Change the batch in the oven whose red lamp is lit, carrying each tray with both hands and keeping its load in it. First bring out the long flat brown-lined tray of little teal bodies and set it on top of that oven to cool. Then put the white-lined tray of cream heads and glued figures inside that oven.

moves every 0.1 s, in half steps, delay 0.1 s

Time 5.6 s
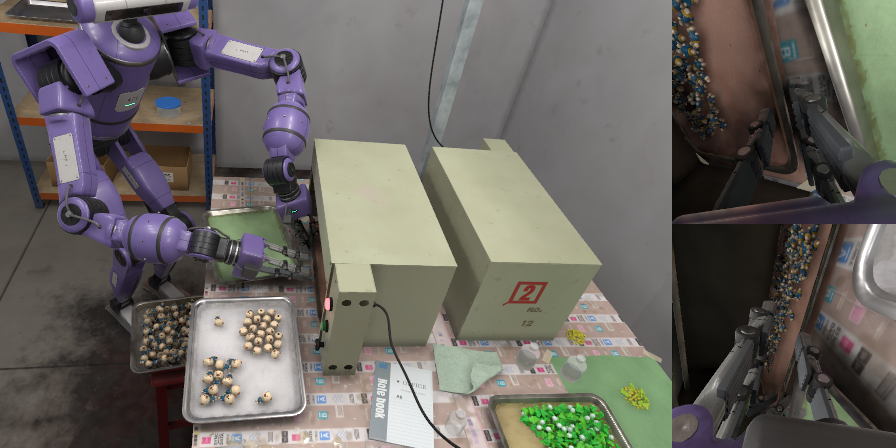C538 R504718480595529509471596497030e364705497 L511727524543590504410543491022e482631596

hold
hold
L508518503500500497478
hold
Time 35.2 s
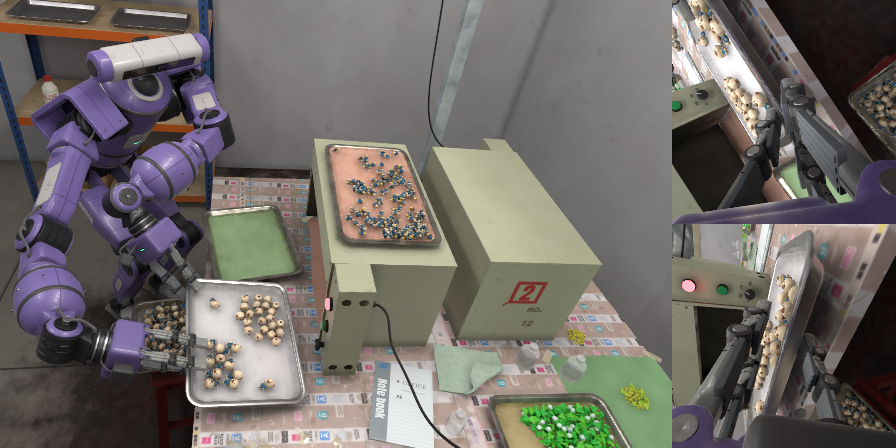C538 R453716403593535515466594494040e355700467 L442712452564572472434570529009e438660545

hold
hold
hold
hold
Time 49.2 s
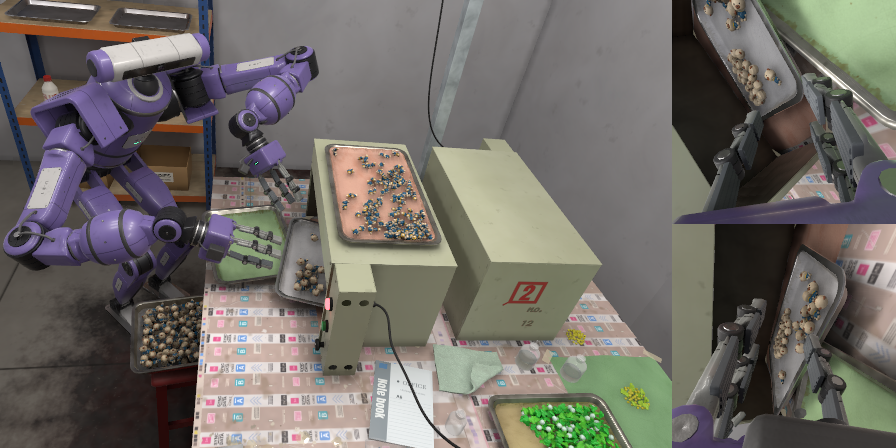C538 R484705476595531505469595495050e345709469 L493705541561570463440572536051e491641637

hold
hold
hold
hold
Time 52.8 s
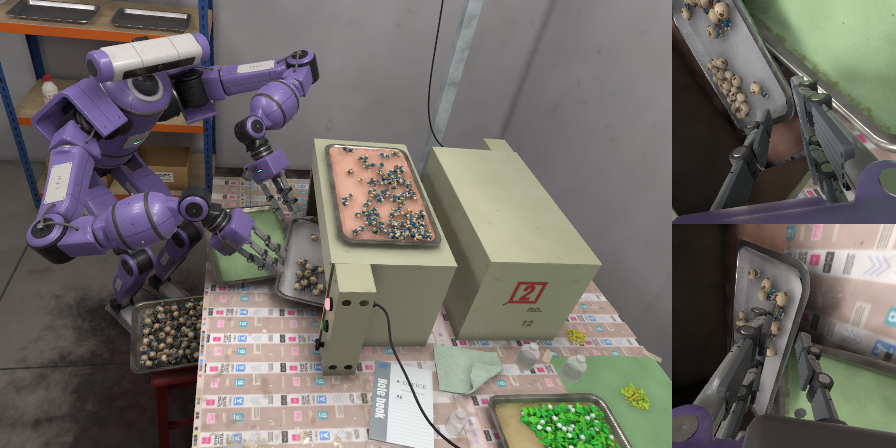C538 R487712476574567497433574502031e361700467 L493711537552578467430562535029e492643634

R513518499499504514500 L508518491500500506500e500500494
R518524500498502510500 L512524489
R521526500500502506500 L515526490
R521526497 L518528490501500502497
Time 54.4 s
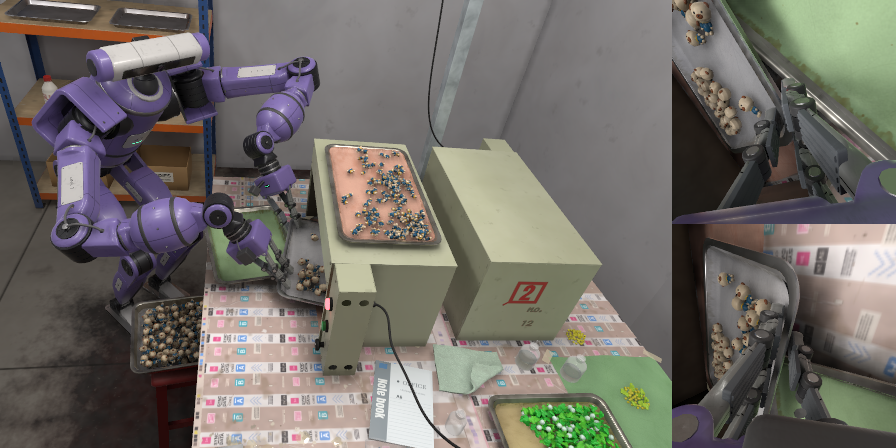C538 R494722476566575495425566504013e373700470 L498721533550580467429560537010e494647630

hold
hold
R507492499502500499500 L507494499498496504500
R517488498501500502500 L514490498498494507500
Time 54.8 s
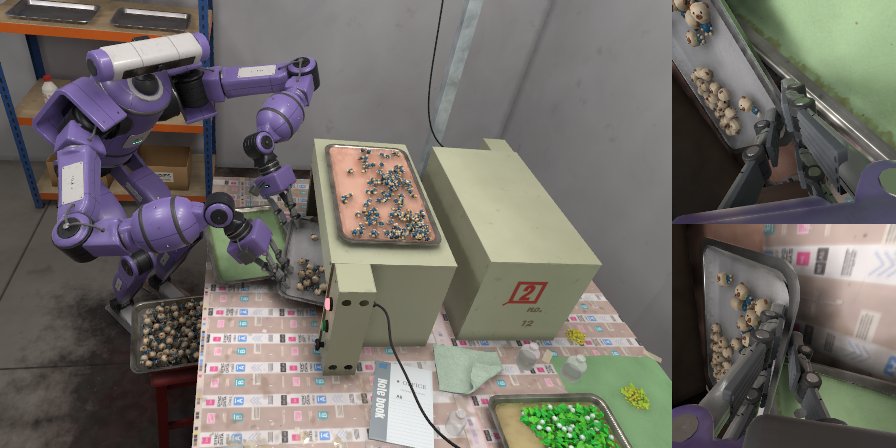C538 R494722476565576495424565504013e373700470 L498721533550580467429559537010e494647630

R527492495502498499500 L519492494497492505500
R535496491502494496500 L521500490498488501500
R542500484502492493500 L524502485500486500500
R549500484502490493500 L528502483500486500500
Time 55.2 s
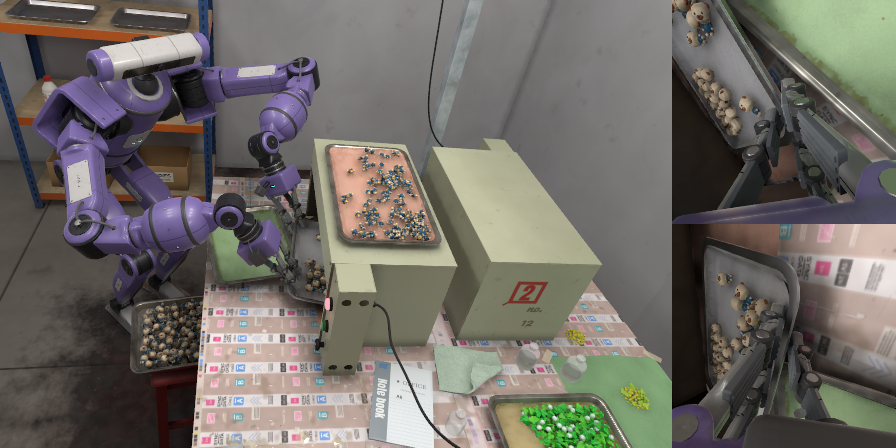C538 R501721474564577499423564500013e380698472 L502720531550581469426558534009e493647629

R552500484502490493500 L531502484499484498500
R551502485503490492500 L531502484499484498500e499498474
R546504486502492490500 L527506485497486497500
R539508490504494489500 L524508487499488496500
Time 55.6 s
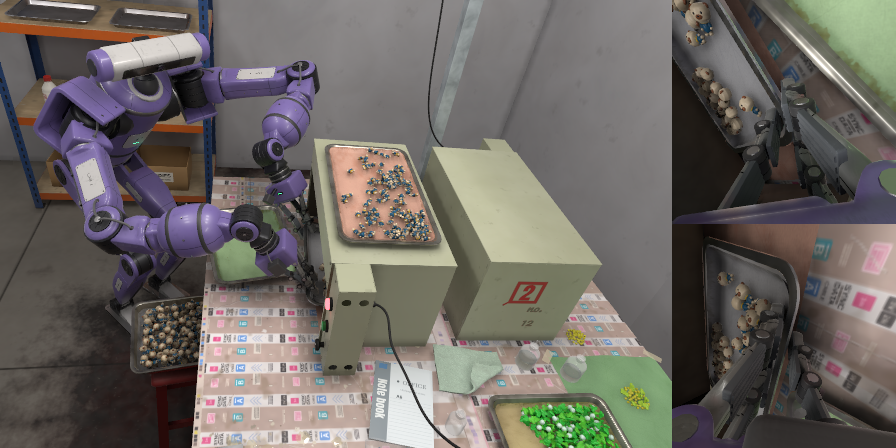C538 R512722470566575505425566494013e390697476 L509721527554580475425560527009e493647623

R527510495502498487500 L519510494499492493500
R517512498502500487500 L511514498498494494500
R508512501502502487500 L506512500498496494500
R506512500504502489500 L506512500499498496500
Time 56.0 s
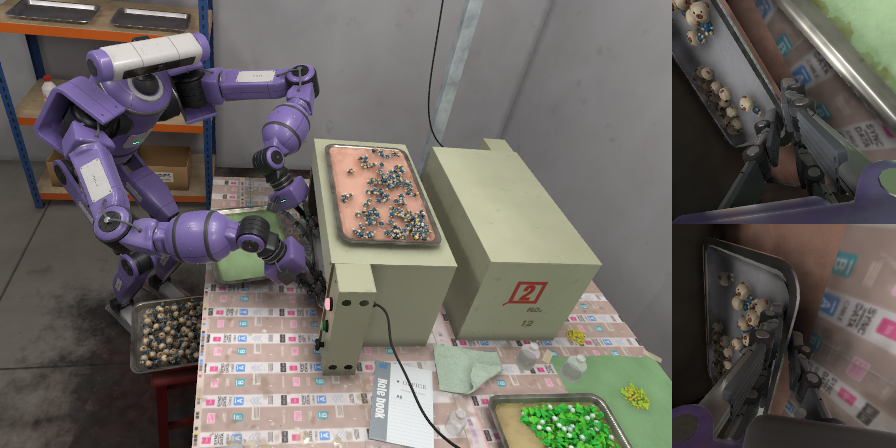C538 R518724469569572508429570492013e394698479 L513724526560577477427564525009e493649619

R503506500503502492500
hold
R500498500502502496500
hold
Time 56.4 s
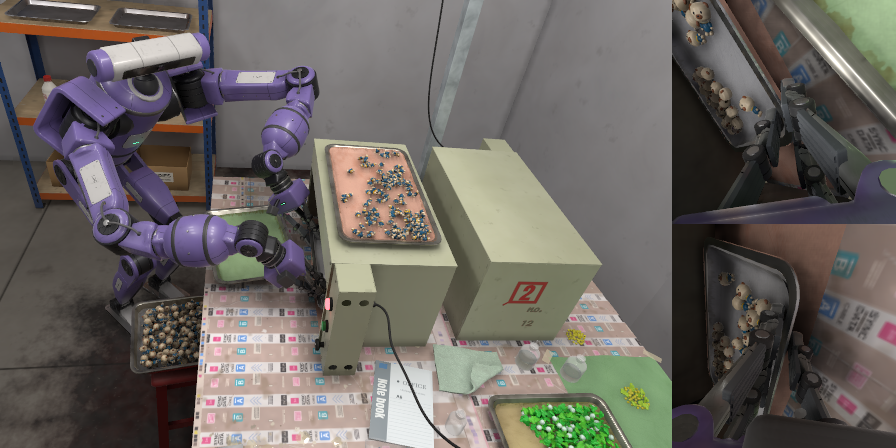C538 R519726469571570508431572492013e393700479 L513725526562575477429566526009e494650618

hold
R500500500502502496510
R500500500502502496507
hold
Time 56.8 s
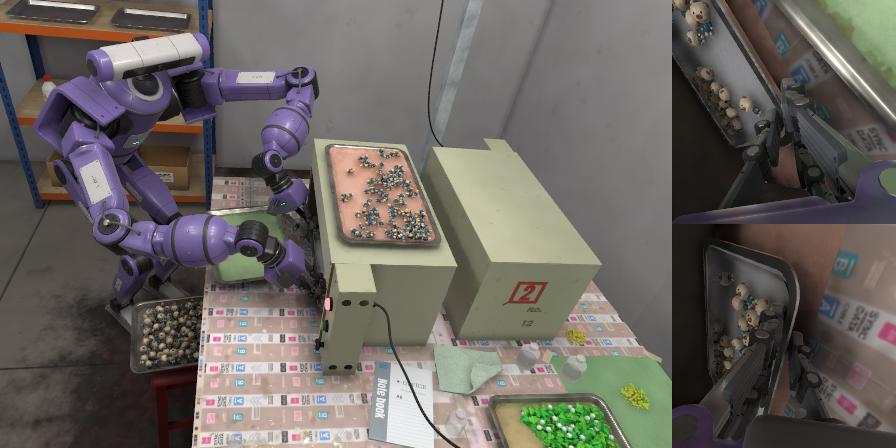C538 R519726469571570508431572492013e393700479 L513725526562575477429566526009e494650618

hold
hold
hold
R497496500
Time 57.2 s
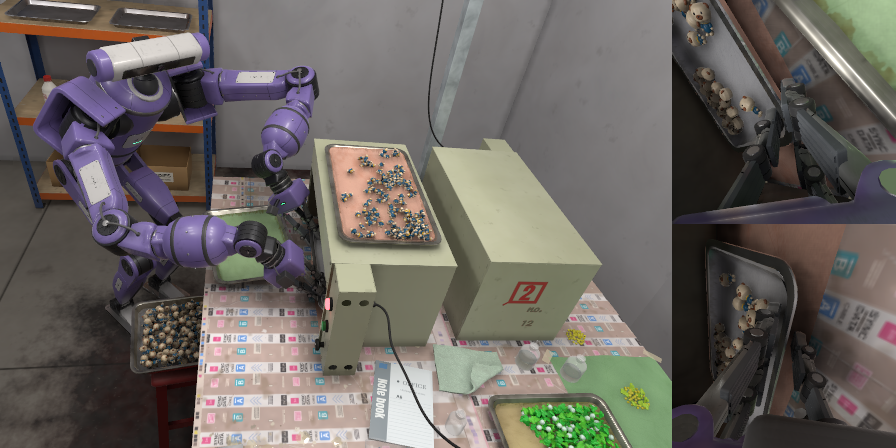C538 R519726469572569508432573493020e393700479 L513725526562575477429566526009e493650618

R486486499
R475476498
R468472496
R468470496 L501502502
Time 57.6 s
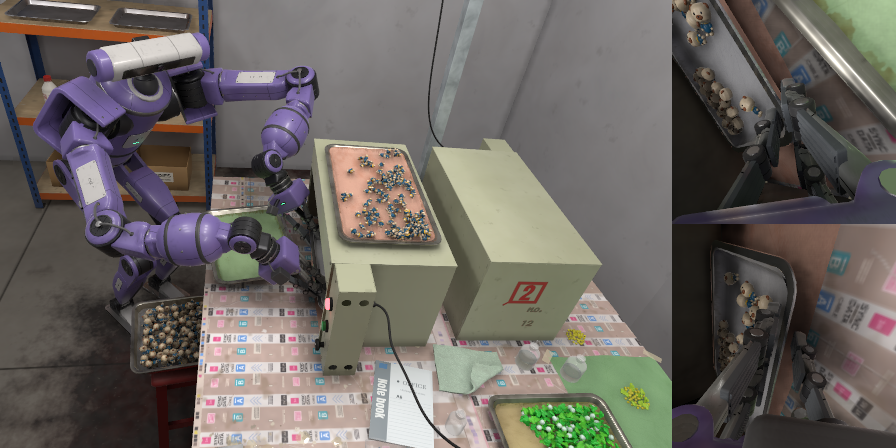C538 R515722469573568507432573493020e389700477 L513725526562575477429566526009e493650618

R468470496 L501502502497496500500
R468470496 L504504502
R468470496 L504504502497498500500
R470470497 L504506502499500498500
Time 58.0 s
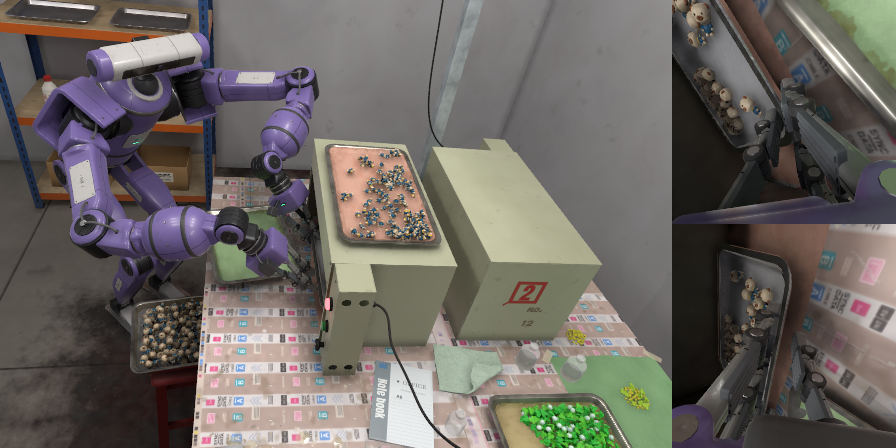C538 R507715468573568507432573493020e383698473 L514725526563575478430567525009e494651617

R475476498 L503510500497500497500
R482484497 L503512500497498497511
L502508499499498498500
R500498500
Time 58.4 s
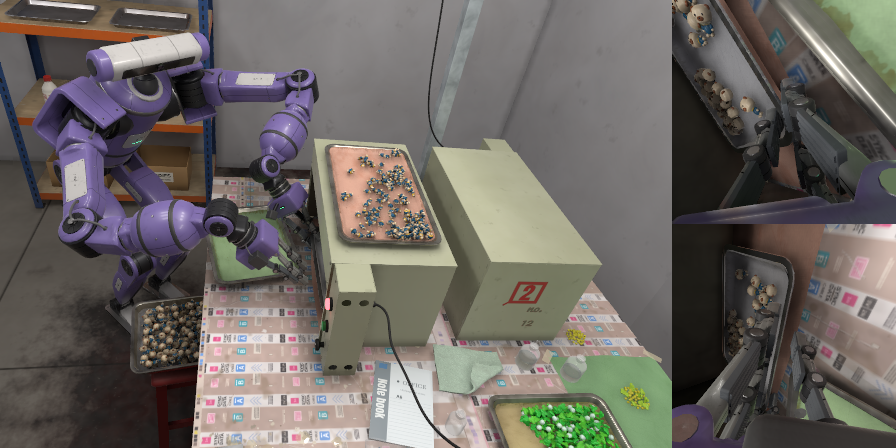C538 R502711468573568507432573493020e378696471 L514727526566572478432569525009e494652616

R501500502 L503500500
hold
hold
R499500498 L497500503
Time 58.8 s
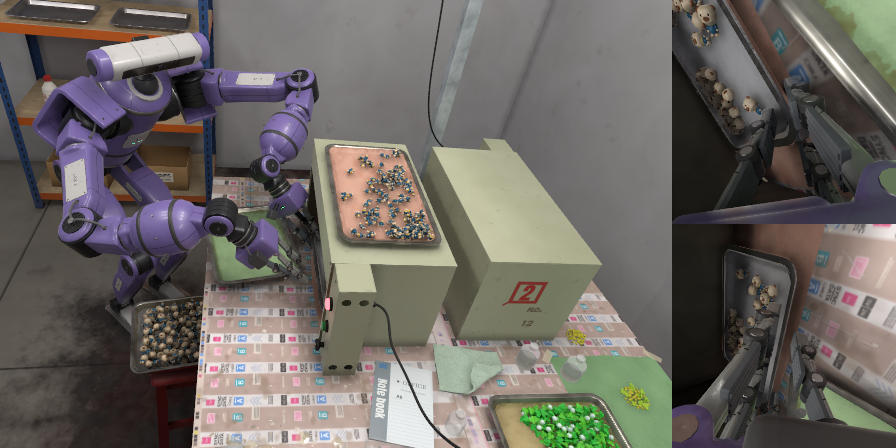C538 R502710468573568508432573493020e378696470 L514727526566572478432569524019e494652616

R493494498 L487488506
R486486499 L474474510
R480480499e486500496 L460456511e494470508
R476478497 L452448515e491464505
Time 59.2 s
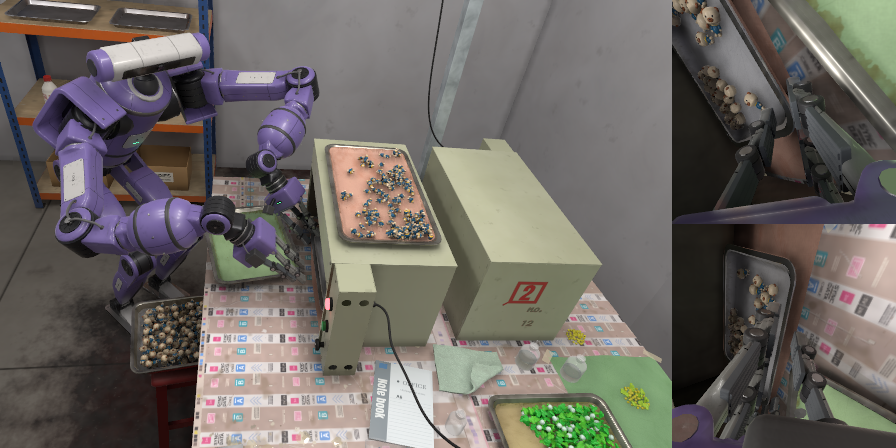C538 R500708468573568508432573493020e377695470 L510723528565572477432569524020e494650617

R473476497 L451444516e492466509
R473474497500500500530 L451444516500500500530e491466508
R476476497 L453448517
R480480499 L459456514
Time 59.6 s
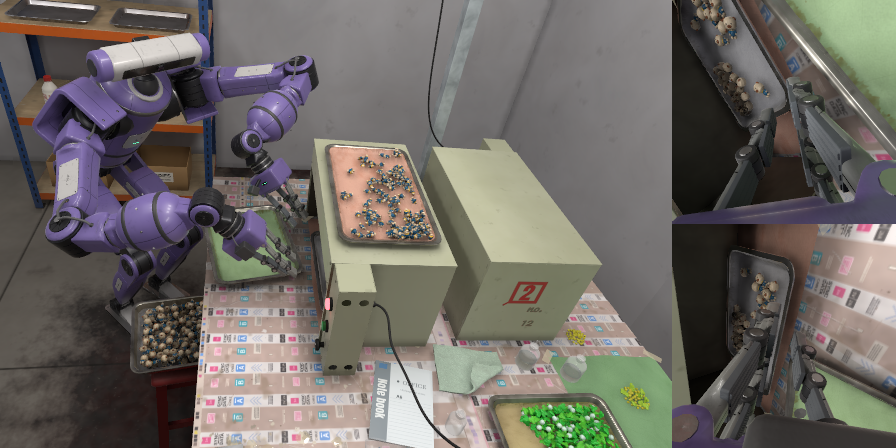C538 R494703467573568507432573493020e372694468 L499710532565572477432569524020e492643620

R486488499 L471468509
R490492498 L481478506
hold
hold
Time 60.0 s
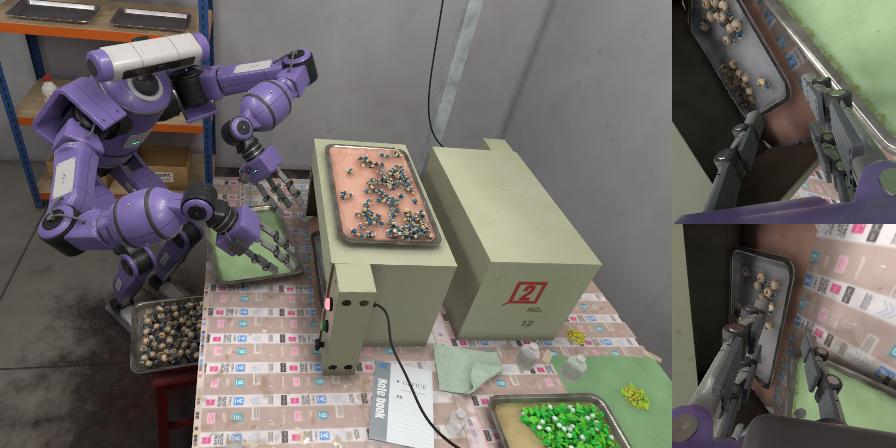C538 R491700467573568507432573494050e369692467 L493704534565572477432569524050e490638621

hold
hold
hold
hold
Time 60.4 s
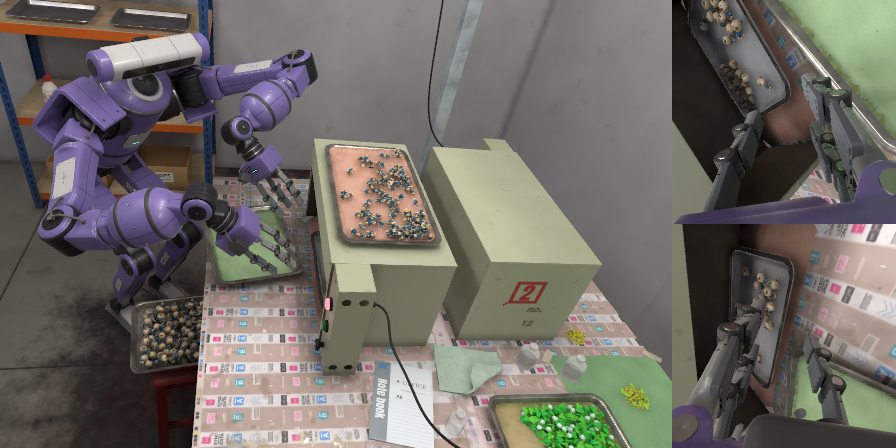C538 R491700467573568507432573494050e369692467 L493704534565572477432569524050e490638620

hold
hold
hold
hold
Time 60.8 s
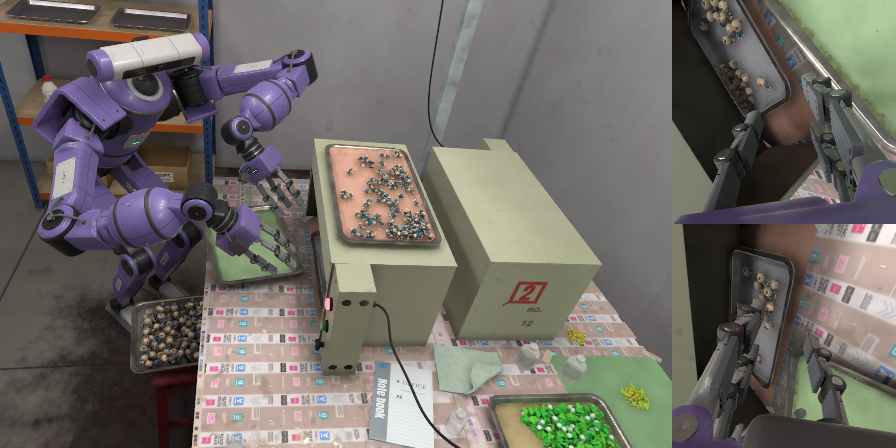C538 R491700467573568507432573494050e369692467 L493704534565572477432569524050e490638620

hold
hold
hold
hold
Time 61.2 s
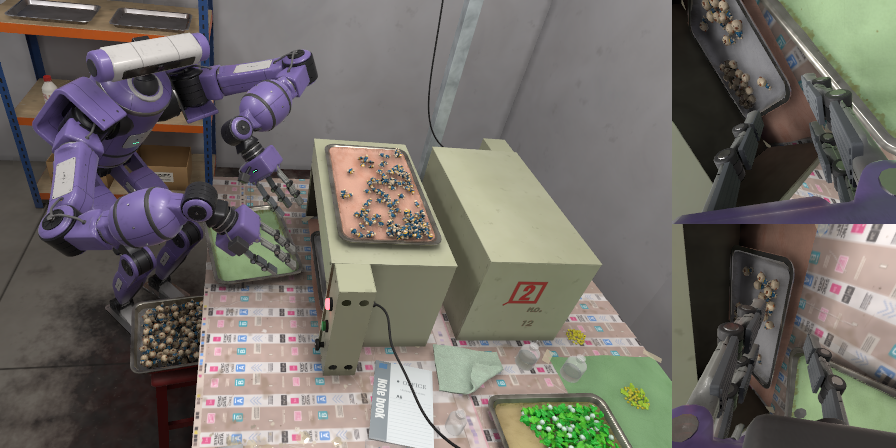C538 R491700467573568507432573494050e369692467 L493704534565572477432569524050e490638620

hold
hold
hold
hold
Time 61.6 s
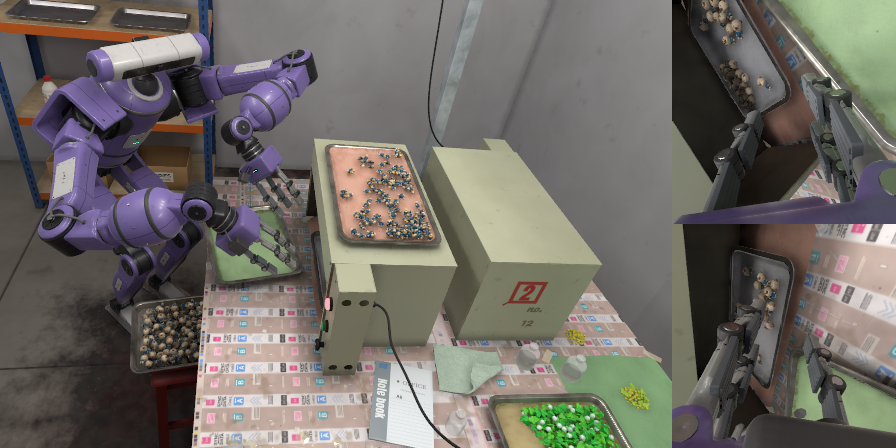C538 R491700467573568508432573494050e369692467 L493704534565572477432569524050e490638620

hold
hold
hold
hold
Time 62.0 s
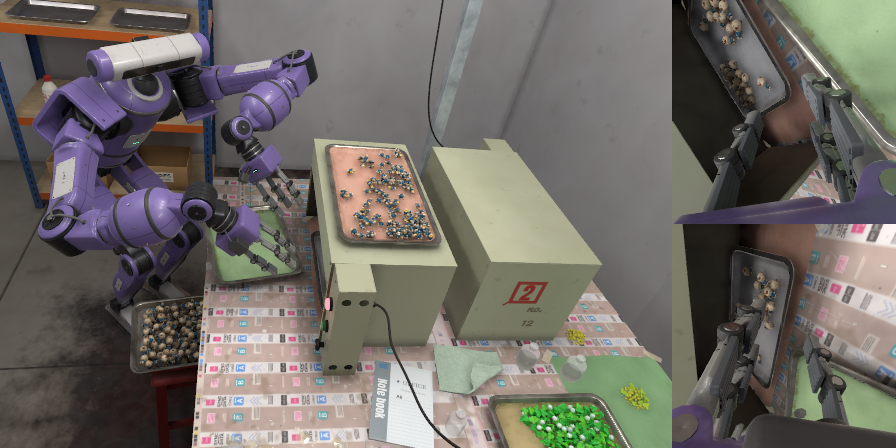C538 R491700467573568508432573494050e369692467 L493704534565572477432569524050e490638620

done
